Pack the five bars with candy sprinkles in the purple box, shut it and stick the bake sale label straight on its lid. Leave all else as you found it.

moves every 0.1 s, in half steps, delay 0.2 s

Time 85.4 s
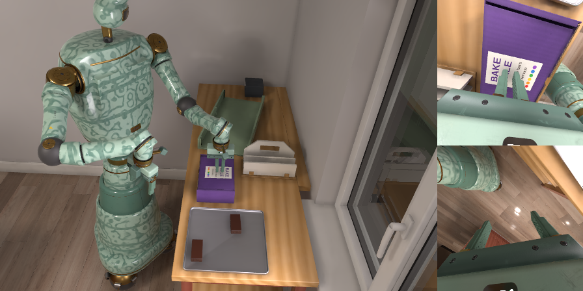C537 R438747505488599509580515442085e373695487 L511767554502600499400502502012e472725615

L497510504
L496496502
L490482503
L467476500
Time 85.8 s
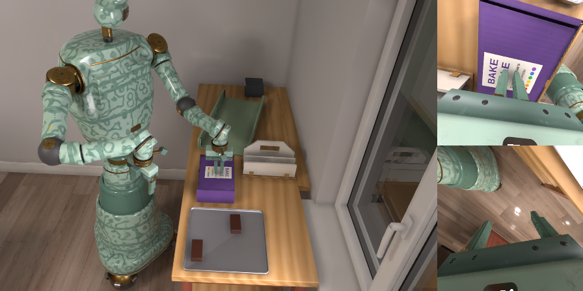C537 R438747505488599509580515442085e373695487 L511768554503600499400503502012e472725615

L447484501
L452504501
L472522502
L489528501
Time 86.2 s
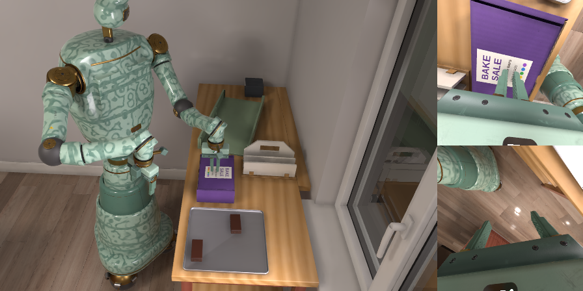C537 R438747505488599509580515442085e373695487 L505765554502600499400502502012e467728615

L498522501
L500512500
L501510502
L501498502
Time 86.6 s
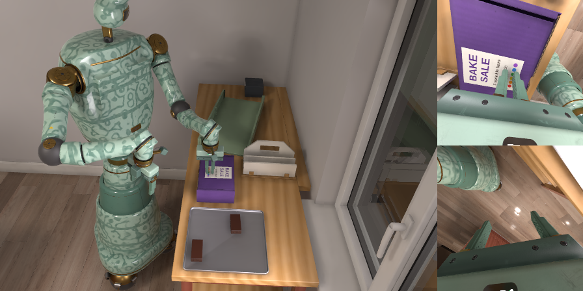C537 R438747505488599509580515442085e373695487 L501769554502600499400502502012e465730616

L501484502
L500466500
L498458501
L498470501
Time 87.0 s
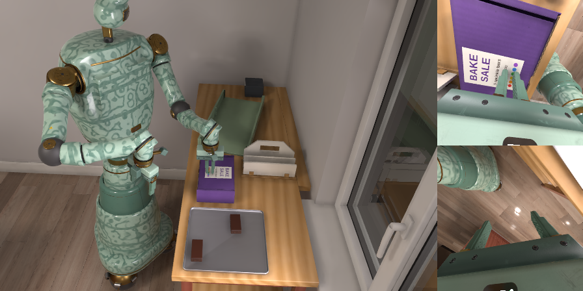C537 R439747504488599509580515442085e373696487 L502768554502600500400502502012e465730615

hold
L500498500
hold
hold
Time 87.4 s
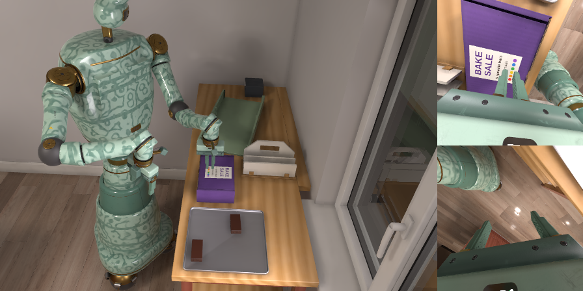C537 R438747505488599509580515442085e373695487 L501762554502600499400502502012e463729613

hold
L498498501
hold
hold
hold
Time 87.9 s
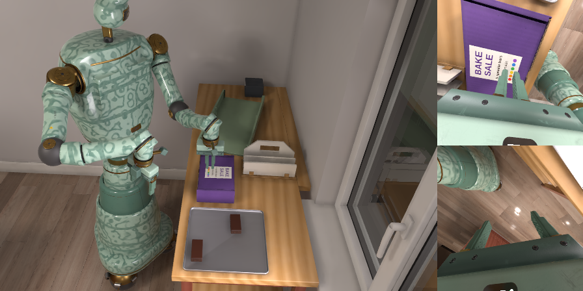C537 R438747505488599509580515442085e373695487 L501762554502600500400502502012e463729613

L496496497487506502540
L492490497473512504540
L480474505460520513540e495532545
L467456514458522523540e500530547
L450436520477516522540e531510545
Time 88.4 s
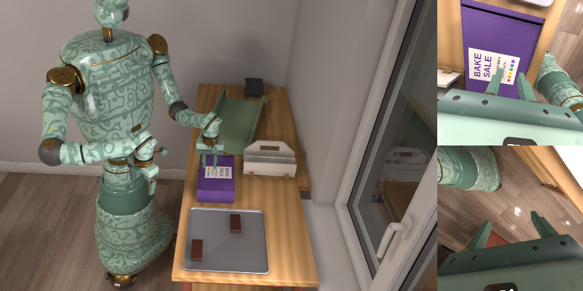C537 R438747504488599509580515442085e373695487 L501761554501600494400501505033e463732616

L438422519502504514523e589476552
L436422515524492500500e633430547
L437436517540484485500
L450454515537480480500
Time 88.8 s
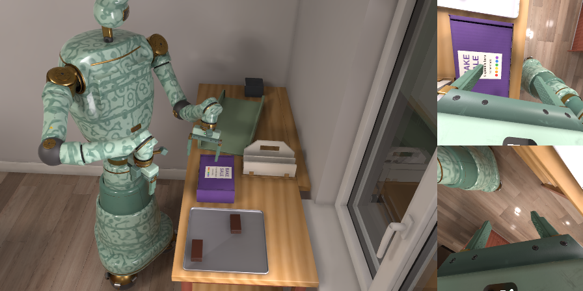C537 R438747505488599509580515442085e373695487 L491748557487596475402491517110e470734626

L466470512527482483500e569400482
L481482507515488490500e538436486
Le515470495
L499498503
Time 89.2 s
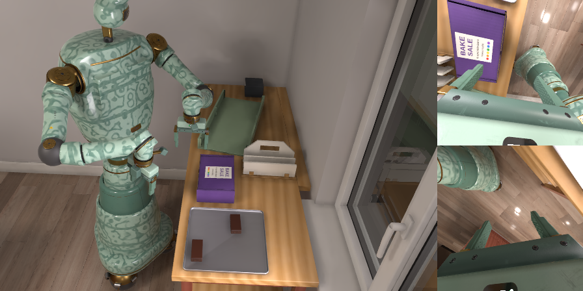C537 R438747504488599509580515442085e373695487 L480739560501600497400501504110e492713627

hold
hold
hold
hold
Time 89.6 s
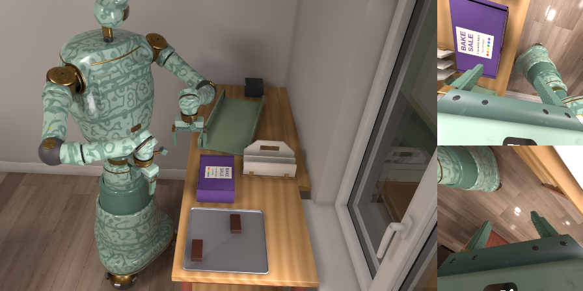C537 R438747505488599509580515442085e373695487 L479738560502600499400502502110e494709626

hold
hold
hold
hold
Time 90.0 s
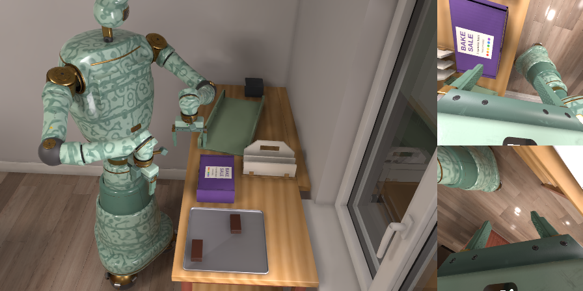C537 R438747505488599509580515442085e373695487 L479738560502600499400502502110e494709626

hold
hold
hold
hold
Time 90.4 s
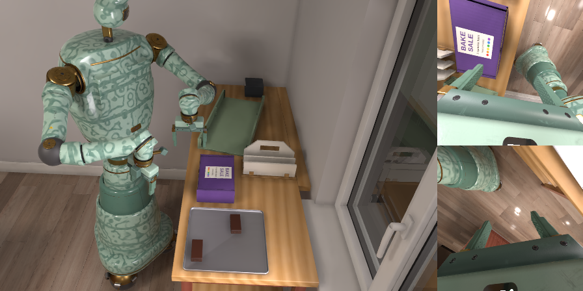C537 R438747505488599509580515442085e373695487 L479738560502600499400502502110e494709626

done
